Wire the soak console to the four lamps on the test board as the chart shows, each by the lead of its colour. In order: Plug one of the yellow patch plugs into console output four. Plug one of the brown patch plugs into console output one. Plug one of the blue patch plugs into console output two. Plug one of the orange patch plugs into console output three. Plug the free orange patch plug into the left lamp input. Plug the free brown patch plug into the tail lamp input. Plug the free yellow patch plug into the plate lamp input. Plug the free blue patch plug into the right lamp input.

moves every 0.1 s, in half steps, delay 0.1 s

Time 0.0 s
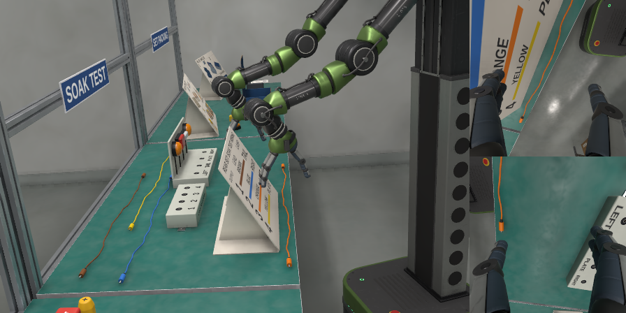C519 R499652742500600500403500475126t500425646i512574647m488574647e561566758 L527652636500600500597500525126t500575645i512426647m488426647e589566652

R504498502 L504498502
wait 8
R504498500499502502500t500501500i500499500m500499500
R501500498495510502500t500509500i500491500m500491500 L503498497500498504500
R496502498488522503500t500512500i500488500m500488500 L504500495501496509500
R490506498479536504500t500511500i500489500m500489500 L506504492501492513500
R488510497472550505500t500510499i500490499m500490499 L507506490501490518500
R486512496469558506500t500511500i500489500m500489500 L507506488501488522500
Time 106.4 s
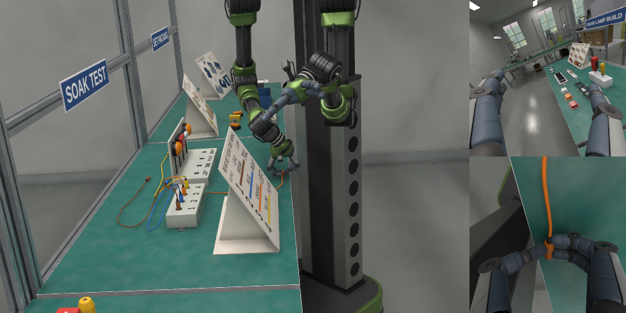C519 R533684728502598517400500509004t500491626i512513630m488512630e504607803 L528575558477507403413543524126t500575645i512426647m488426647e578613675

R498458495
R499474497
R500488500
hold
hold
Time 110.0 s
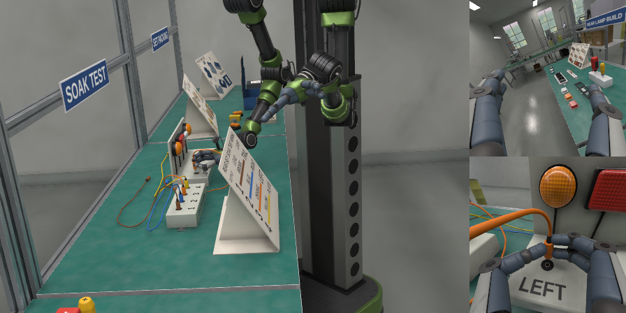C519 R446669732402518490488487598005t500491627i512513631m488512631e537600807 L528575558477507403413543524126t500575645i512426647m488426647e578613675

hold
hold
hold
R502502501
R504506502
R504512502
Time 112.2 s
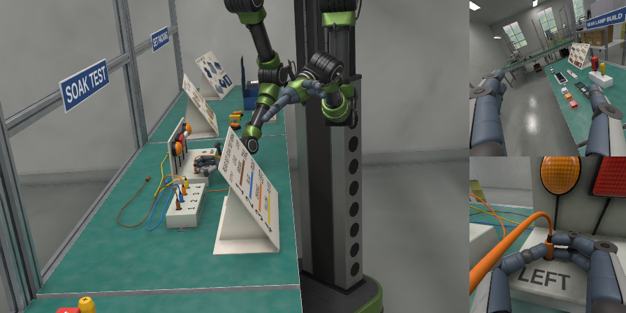C519 R447674732402517490487487598004t500492626i512513630m488512631e534602806 L529575558477507403413543524126t500575645i512426647m488426647e578613675

hold
hold
hold
R501500503500500500500
hold
hold
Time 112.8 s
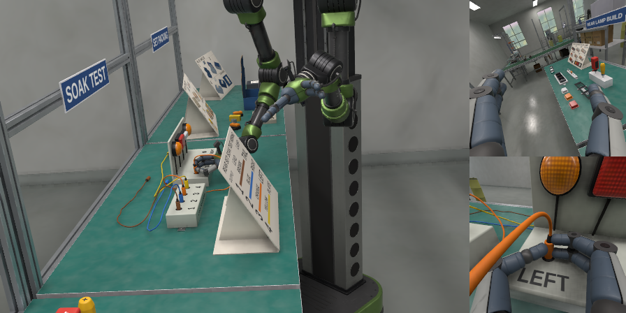C519 R447674732402518490487487598004t500492626i512513631m488512631e535602806 L529575558477507403413543524126t500575645i512426647m488426647e578613675

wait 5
Rt500516488m500483489
Rt500513490i500486491m500485490
Rt500503497i500494496m500495495
Rt500492502i500504499m500504499
Rt500488504i500507500m500508500
R500500500t500488504i500508501m500509501
Ri500505501m500506501
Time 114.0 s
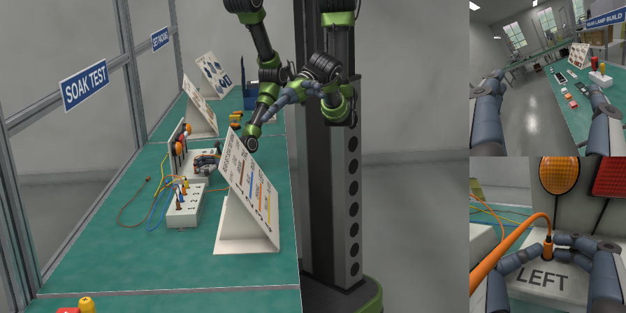C519 R447674732402518490487487598020t500481629i512518630m488518631e535602806 L528575558477507403413543524126t500575645i512426647m488426647e578613675

Rt500498500i500502500m500502500
hold
Rm500499500
Rt500501500
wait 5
R499498502499500502500
hold
hold
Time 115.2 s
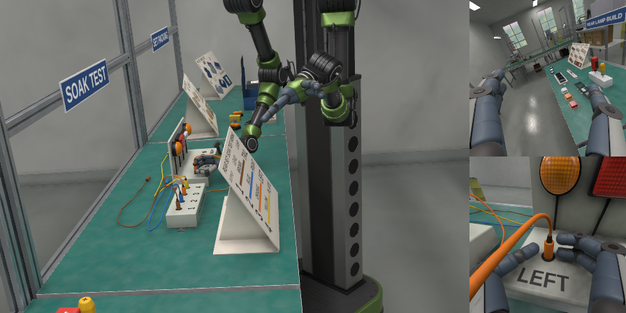C519 R447674732402518490487487598023t500479630i512520630m488519631e535602806 L528575558477507403413543524126t500575645i512426647m488426647e578613675

R501500503498500499500
hold
hold
R504494500
R509490499
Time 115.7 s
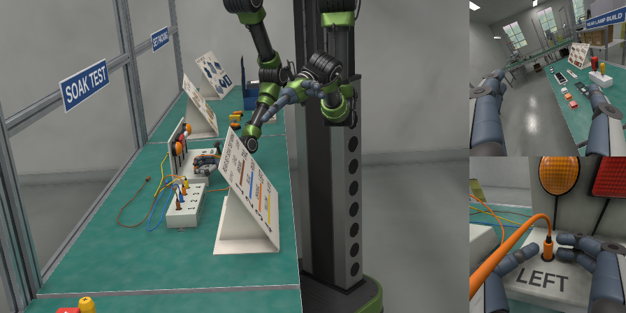C519 R447674732402518490487488598023t500479630i512520630m488519631e535602806 L528575558477507403413543524126t500575645i512426647m488426647e578613675

R515486500
R521486502
R527486503499500502500
R528486501498500499500
R520474489493504495500
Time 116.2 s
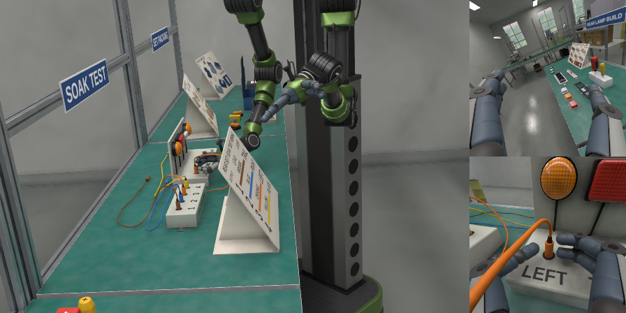C519 R451671732402518489487488598023t500479630i512520630m488519631e525600814 L528575558477507403413543524126t500575645i512426647m488426647e578613675

R509458473488508488500
R496434457477508477500
R488416451468508469500
R487414460464504461500
R489426474468498458500
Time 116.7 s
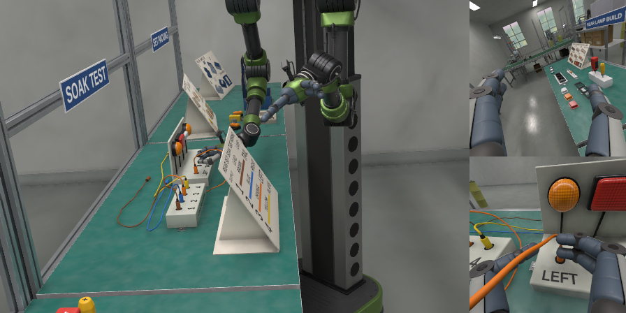C519 R452662726404528491491500600023t500479630i512520630m488519631e521598818 L528575558477507403413543524126t500575645i512426647m488426647e578613675

R495450491477494458500
R498470499484490461500
R507488505493486460500
R517500507500482459500m500500499
R539522514514478452500
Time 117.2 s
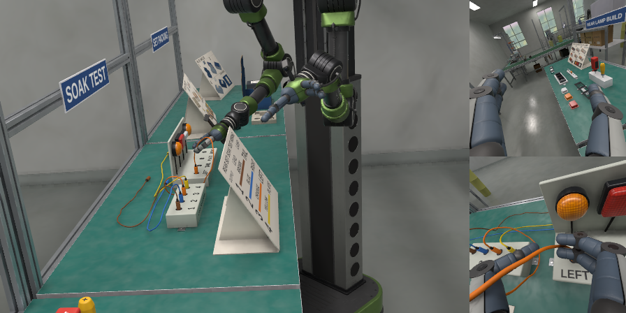C519 R451652723419555480490520597023t500479630i512520630m488520631e548593811 L528575558477507403413543524126t500575645i512426647m488426647e578613675

R560542523528478449500
R566564539540480447500
R560574549545486454500
R542570550542492461500
R526558541535498474500
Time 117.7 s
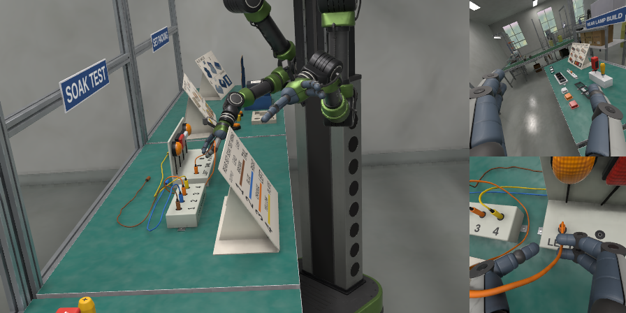C519 R463664729445583487481503598023t500479630i512520630m488519630e556593803 L529575558477507403413543524126t500575645i512426647m488426647e578613675

R513536527522500483500
R505518513
Ri500500501
hold
hold
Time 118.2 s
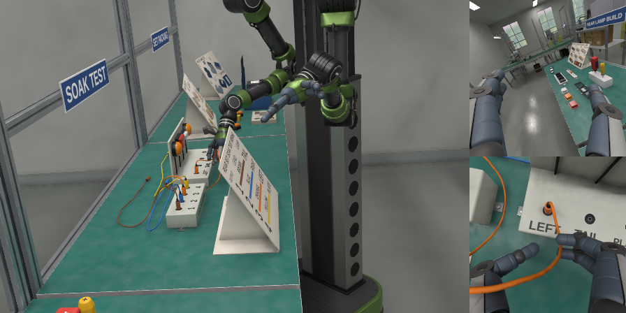C519 R465670734453588498480492598023t500479630i512519631m488519630e554595801 L528575558477507403413543524126t500575645i512426647m488426647e578613675

R505500504t500491500i500509500m500509500
R508500506t500489500i500514500m500511501
R513500510i500515499
R517500511i500512499m500505500
R528502512
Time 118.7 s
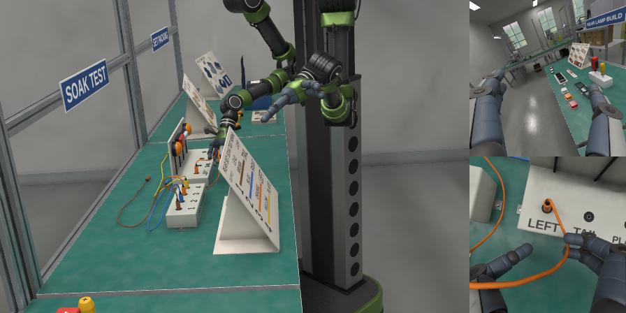C519 R466670734453588498480492598044t500469630i512531630m488529631e555594802 L528575558477507403413543524126t500575645i512426647m488426647e578613675

R537504511i500502500
R545506510i500496501
R550508510i500495501
R550508510i500495500
R550508510500500500500
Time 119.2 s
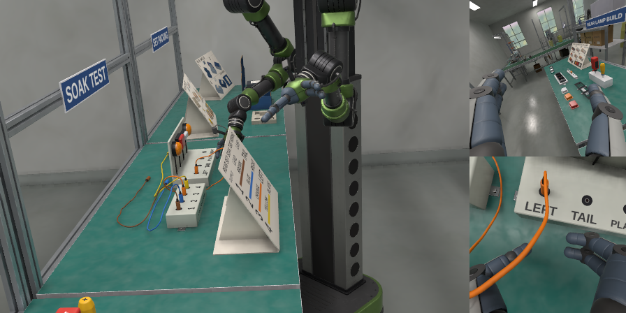C519 R476671737453588498480492598045t500469630i512532631m488530631e549589817 L529575558477507403413543524126t500575645i512426647m488426647e578613675

R546506509
R544506508
R533504505
R521502502
hold
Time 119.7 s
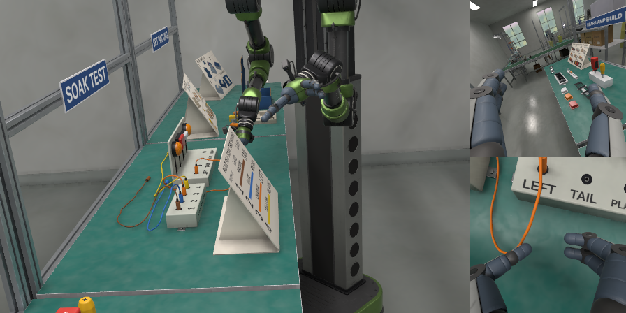C519 R483672739453588498480492598045t500469630i512531630m488530631e525586833 L528575558477507403413543524126t500575645i512426647m488426647e578613675

hold
hold
hold
hold
hold
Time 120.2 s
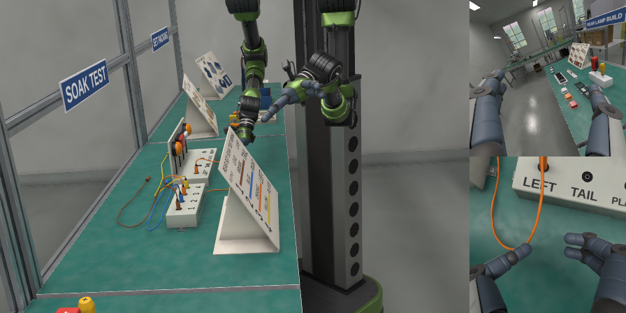C519 R484672738453588498480492598045t500469630i512531630m488530631e518586834 L529575558477507403413543524126t500575645i512426647m488426647e578613675

R489488491506502502500t500507500i500493500m500493500
R475476481514506504500t500504500i500498500m500498500
R454452470526508506500t500507498i500495499m500495499
R436432467534508508500t500503500i500497500m500497500
R417408471538506507500t500505500i500495500m500495500
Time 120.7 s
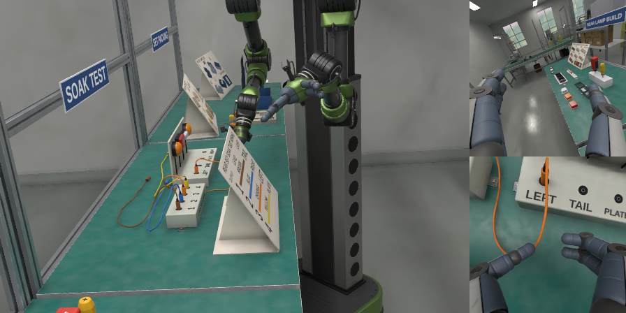C519 R478666735451586510484480597033t500475629i512526630m488526630e524592826 L528575558477507403413543524126t500575645i512426647m488426647e578613675

R402392480539502506500t500504501i500496501m500496501
R392384494535496504500i500496500m500495500
R386382504531490504500t500506497i500495498m500495498
R380386512527486503500t500514492i500490495m500490495
R376392517524482504500t500502499i500498500m500498500
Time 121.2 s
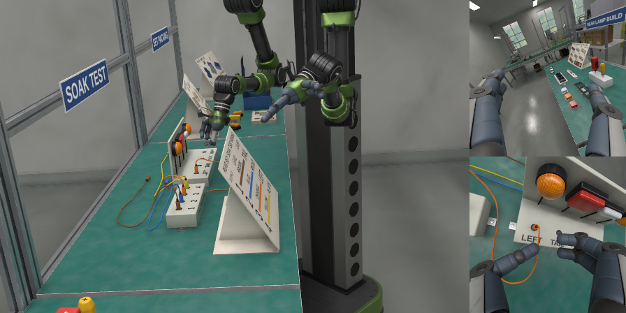C519 R458645732447580528483458589021t500481628i512520629m488519630e533602806 L528575558477507403413543524126t500575645i512426647m488426647e578613675

R368404520522478500500t500496503i500501502m500502502
R359422521522476500500i500504503
R348448525521472496500
R344478530523468492500
R347518533523466488500
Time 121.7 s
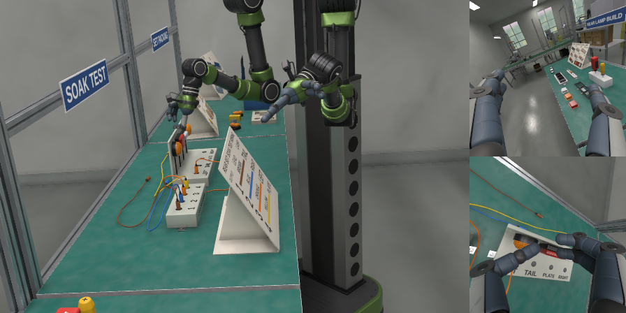C519 R425628737443576530466444576022t500480629i512519630m488519630e518613773 L528576558477507403413543524126t500575645i512426647m488426647e578613675

R357552535522462483500
R377584535524460480500
R398608535525456476500
R424630535527454472500
R447642534528452469500
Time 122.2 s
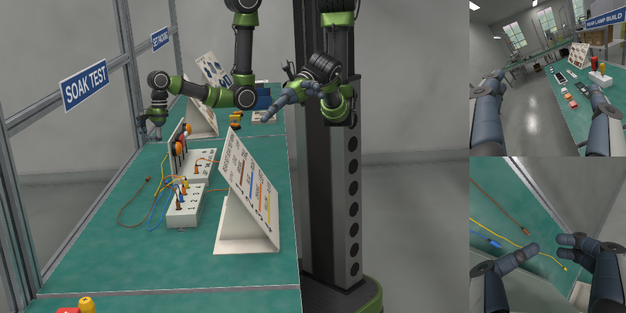C519 R400642743445579528441440555022t500480629i512519630m488519631e500613765 L528575558477507403413543524126t500575645i512426647m488426647e578613675

R470640531527452468500
R487630525523456471500
R500606522518462477500
R506580516514472482500
R506546511508482490500
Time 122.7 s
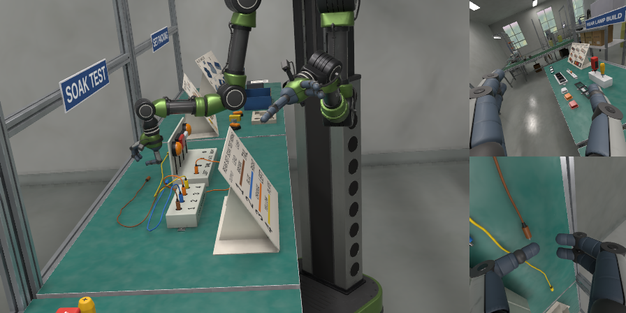C519 R395670749454585526417448522022t500480629i512519630m488519631e490612762 L528575558477507403413543524126t500575645i512426647m488426647e578613675

hold
hold
R502500501
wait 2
R502510501498500488500
R504522502496500474500
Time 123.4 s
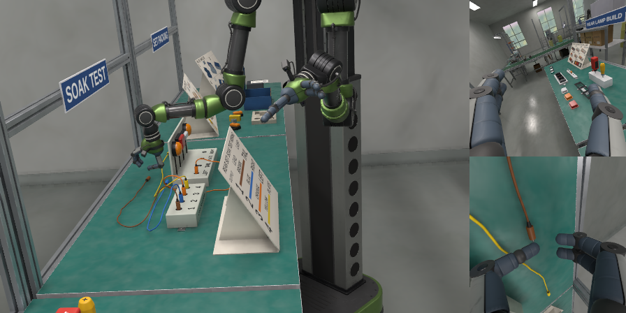C519 R395674750455585526415450516022t500480629i512519630m488519631e488611762 L528575558477507403413543524126t500575645i512426647m488426647e578613675

R504530500493500465500
R503532499492500462500
R503532499492500462500
R504532502492500462500
R502534501492500458500
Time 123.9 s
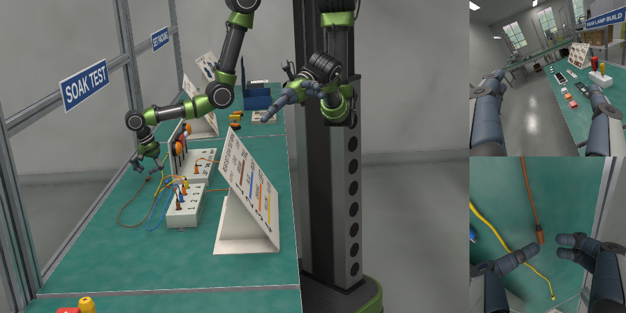C519 R396681749478595522405474517022t500480629i512519630m488519631e473607760 L528575558477507403413543524126t500575645i512426647m488426647e578613675

R499536502491500455500
R499530502492500462500
R501524503495500476500
R504516502
R504508502
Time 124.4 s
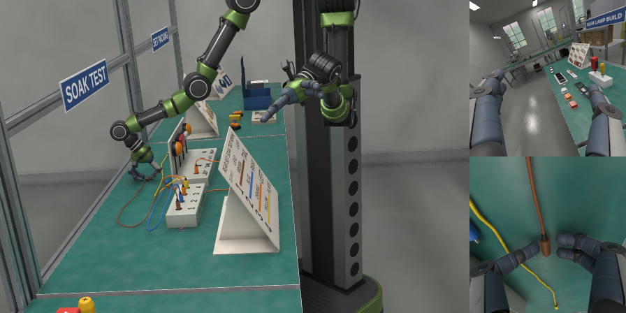C519 R397688749503598517402500518022t500480629i512519630m488519631e455596758 L528575558477507403413543524126t500575645i512426647m488426647e578613675

hold
hold
Rt500499501i500500501
hold
Rt500504501i500496501m500495500
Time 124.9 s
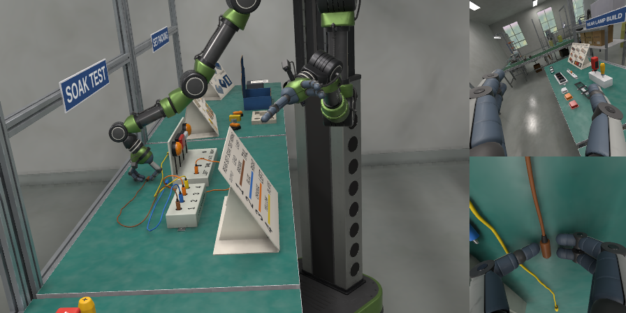C519 R397688749503599517402500518022t500480629i512520630m488519631e454596758 L528575558477507403413543524126t500575645i512426647m488426647e578613675

hold
Rt500505500i500496500m500495500
Rt500505500i500495500m500495500
Rt500505500m500495500
Ri500496501m500495500
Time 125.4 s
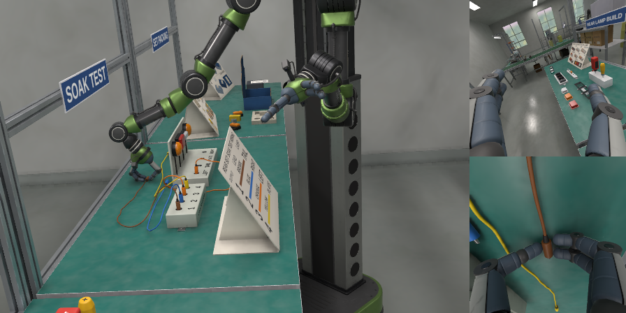C519 R397688749503599517402500518011t500485629i512514630m488514631e454596758 L528575558477507403413543524126t500575645i512426647m488426647e578613675

Rt500499501i500499501m500500499
Rt500508495i500495497m500494496
Rt500515489i500489494m500488492
Rt500520484i500485491m500484490
R504500502501500503500t500518487i500486492
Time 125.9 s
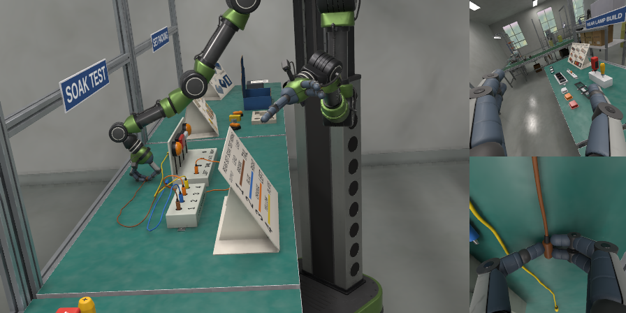C519 R397689749503599517402500518007t500488628i512512629m488512630e454596758 L528575558477507403413543524126t500575645i512426647m488426647e578613675

R504494500502500510500t500516489m500484491
R503484499505500519500t500515491i500485492
R502470496508500534500t500513493i500486493m500485492
R502458494509500545500t500509496i500488494m500488493
R505450493511500552500i500489494
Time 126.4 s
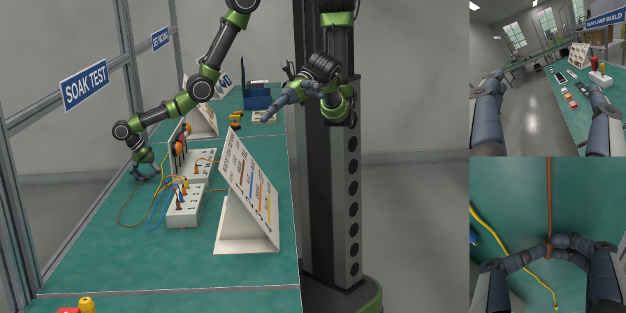C519 R396687749494598519402491518004t500490626i512512630m488511630e462601758 L528575558477507403413543524126t500575645i512426647m488426647e578613675

R505450493509500550500t500511493i500487492m500487491
R504464495507500535500t500514491i500486491m500486490
Rt500515490i500485490m500484490
Rt500512493i500487492m500487492
Rt500509495i500489493m500488493
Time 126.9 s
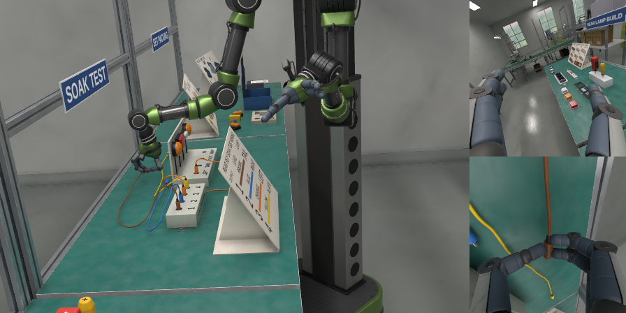C519 R396678748466591525409461516004t500490626i512512630m488511630e482610760 L529575558477507403413543524126t500575645i512426647m488426647e578613675

hold
hold
R500488489494502504500
R496470472484508508500
R493444445468514515500
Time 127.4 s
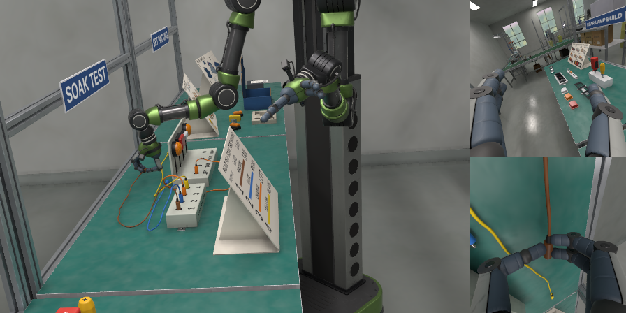C519 R396677747465591523410460517005t500490627i512512630m488511631e483610761 L528575558477507403413543524126t500575645i512426647m488426647e578613675

R493420419455518520500
R497402403443522526500
R504396398438522528500t500511494i500487491m500487491
R517400399435522531500t500513493i500485490m500485490
R530406402437520532500t500515491i500484489m500484489
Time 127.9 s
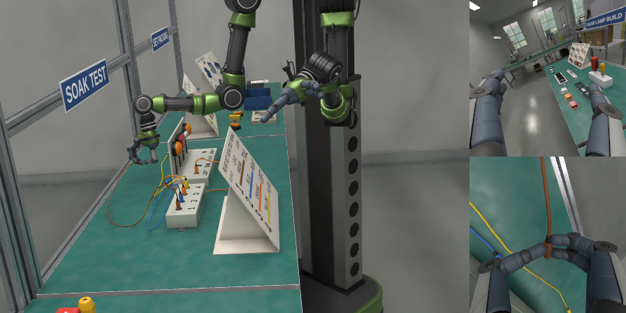C519 R395660728452587498421458544005t500490627i512512630m488511631e492612763 L528575558477507403413543524126t500575645i512426647m488426647e578613675

R548418407436518534500
R562428413435518536500i500483489m500483489
R576438423437518536500i500483488
R584444434437518536500
R590452447442518534500
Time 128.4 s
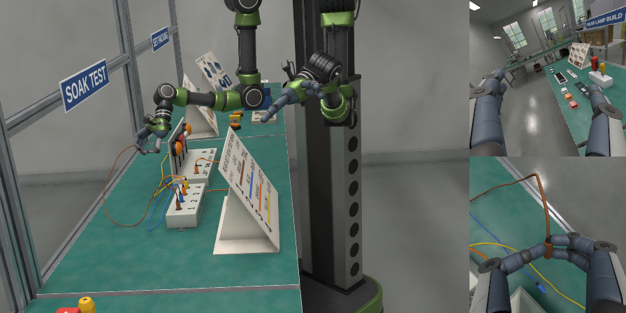C519 R405644709430565470439467572004t500490627i512512630m488511631e516613771 L528575558477507403413543524126t500575645i512426647m488426647e578613675

R593462459445518533500
R594470477451520529500
R593478491454522526500
R591486506462524523500
R588494518467524521500
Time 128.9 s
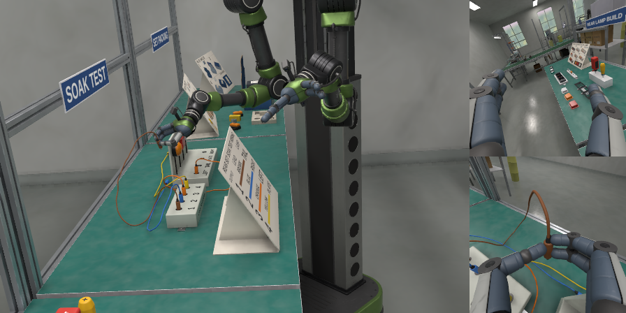C519 R424635701414536463456487589004t500490627i512512630m488511631e537607788 L528575558477507403413543524126t500575645i512426647m488426647e578613675

R583500529473524517500
R577502539479526515500t500513494i500484489m500484489
R564508544485526511500t500511496i500485490m500485490
R551510543490522509500t500508497i500487491m500487491
R540508539491518507500t500509496
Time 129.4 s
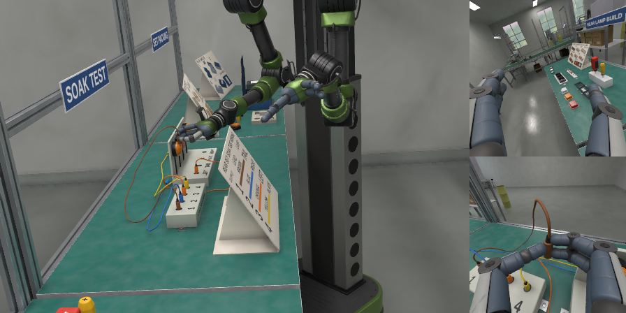C519 R440635708406521474473498596005t500489628i512512630m488511631e536600808 L528575558477507403413543524126t500575645i512426647m488426647e578613675

R536510543492520508500t500510495
R536518554492524508500
R533530570496530505500
R526540583501536503500
R515556598506542500500t500512493i500486489m500486490
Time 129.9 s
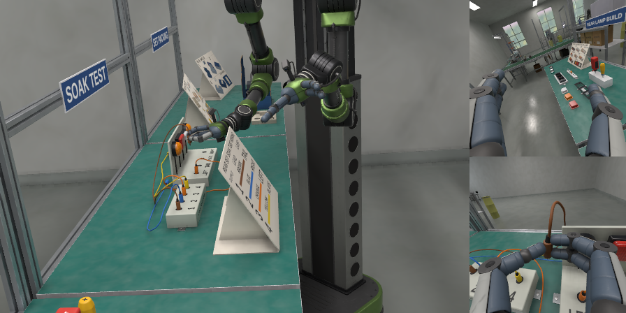C519 R448639719402516489490502599005t500489628i512512630m488511631e522597819 L528575558477507403413543524126t500575645i512426647m488426647e578613675

R506574609512546498500t500514492i500484489m500484489
R498590612514544497500t500516490i500483487m500483488
R495600611517538496500
R495600600518530494500t500515491
R498590586515520495500
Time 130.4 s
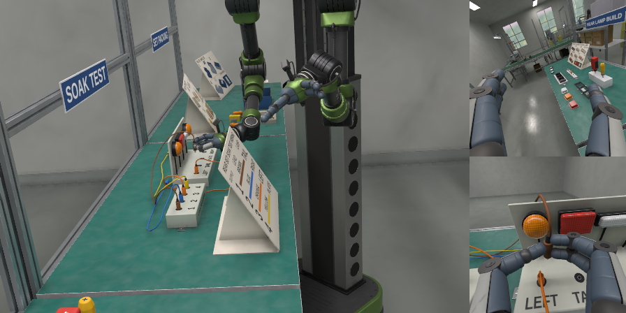C519 R448654740403516517516495599005t500489628i512512630m488511631e516598820 L528575558477507403413543524126t500575645i512426647m488426647e578613675

R503570566510512496500
R504550547508506497500t500518486i500485491m500483490
R504532528504502495500
hold
hold
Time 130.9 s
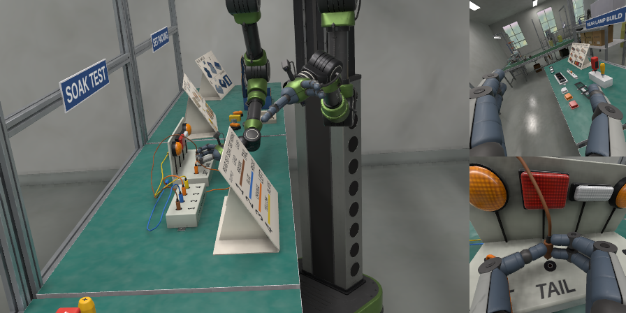C519 R448668753405517527525487596004t500491626i512512630m488511631e519599818 L528575558477507403413543524126t500575645i512426647m488426647e578613675

hold
R499500502
hold
hold
hold
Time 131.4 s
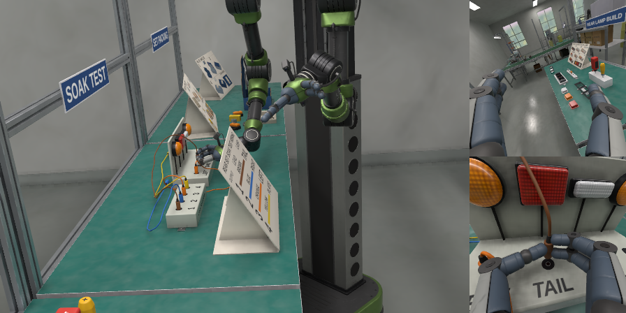C519 R448669754405518527525486596004t500491626i512512630m488511631e521599817 L528575558477507403413543524126t500575645i512426647m488426647e578613675

R501502503
R503506503502500501500
R503512503
R501514503
R499516502
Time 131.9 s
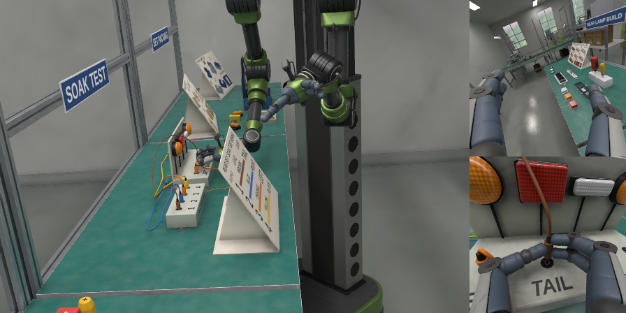C519 R448671754405518527525486596004t500491626i512512630m488511631e519599817 L528575558477507403413543524126t500575645i512426647m488426647e578613675

R501516503
R502516501
R502518501
R501522503
R501524503
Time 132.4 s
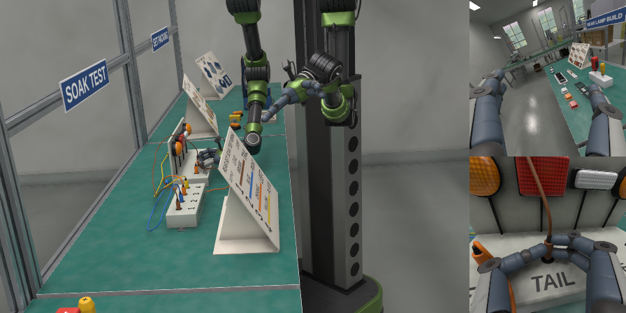C519 R449673754405517527525486596004t500491626i512512630m488511631e519600816 L529575558477507403413543524126t500575645i512426647m488426647e578613675

R501526503
R499522502
hold
hold
hold
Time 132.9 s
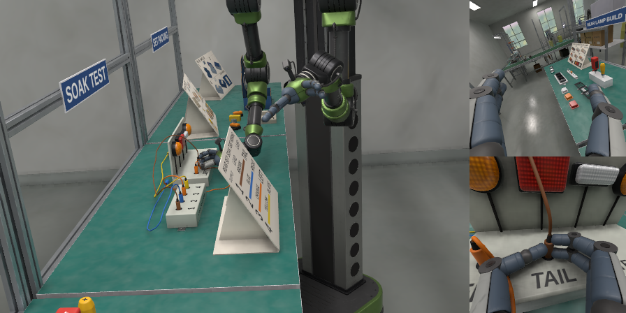C519 R449674754405517527525486596004t500491626i512513630m488512631e518601814 L529575558477507403413543524126t500575645i512426647m488426647e578613675

R498506504
R498496504
R497494503
hold
hold
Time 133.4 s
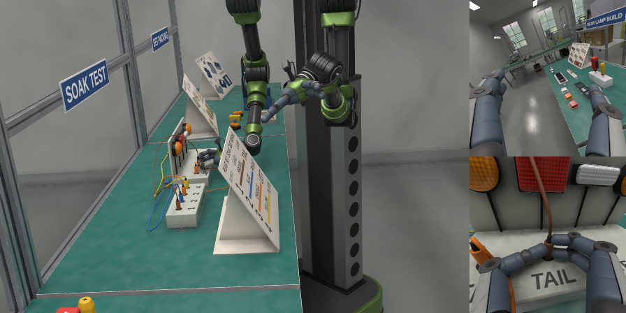C519 R449674754405518527525485596004t500491626i512512630m488511631e519600815 L528576558477507403413543524126t500575645i512426647m488426647e578613675

R499496502
hold
hold
R501508503
R501518503
R501518503
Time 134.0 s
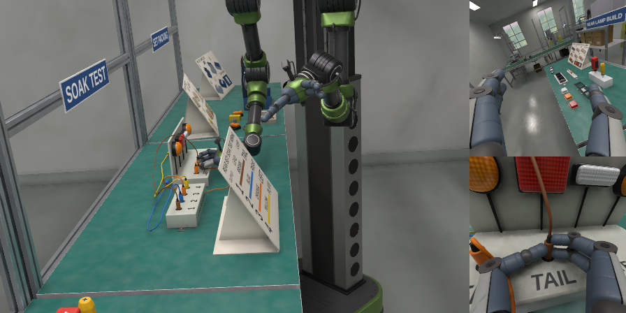C519 R449674754405517527525486596004t500491626i512513630m488512631e518601815 L529575558477507403413543524126t500575645i512426647m488426647e578613675

R501516503t500516489
R498508504
R498500504
hold
R498500504
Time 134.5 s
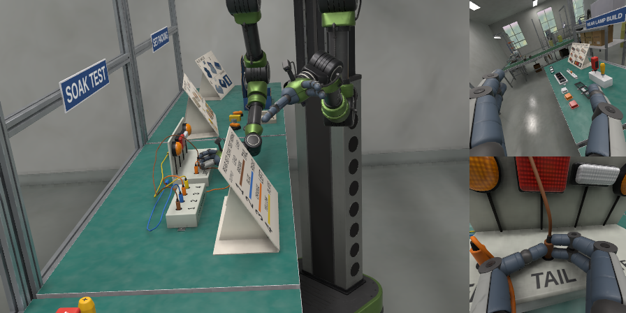C519 R449674754405518527525486596004t500491626i512512630m488511631e518601815 L529576558477507403413543524126t500575645i512426647m488426647e578613675

R498500504
hold
hold
R499500502500500500500
hold
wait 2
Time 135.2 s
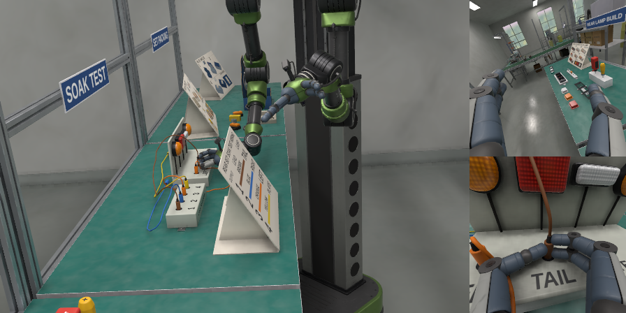C519 R449674754405518527525486596004t500491626i512512630m488511631e518600815 L529575558477507403413543524126t500575645i512426647m488426647e578613675

Rt500516489m500483489
Rt500512492i500488493m500487492
Rt500501499i500497497m500497496
Rt500491503i500505500m500506499
Rt500488504i500507501m500508500
Rt500488504i500507500m500509500
Rt500491503m500505501
Rt500494501i500502500m500501500
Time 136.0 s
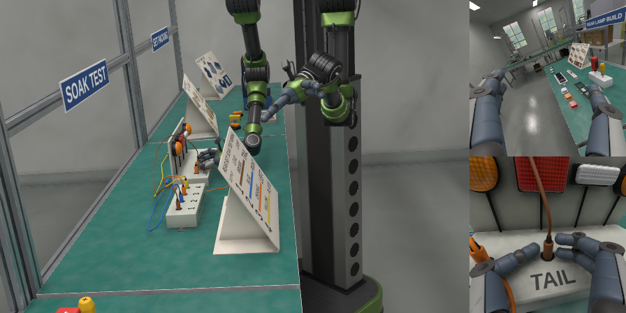C519 R449674754405518527525486596023t500479630i512519630m488519630e519600815 L528575558477507403413543524126t500575645i512426647m488426647e578613675

hold
Rt500499500i500499500
Rt500501500i500499500
Rt500502500
Rt500502500
Rt500502499
Rt500502499
R503498499t500502499
R507496499t500502500
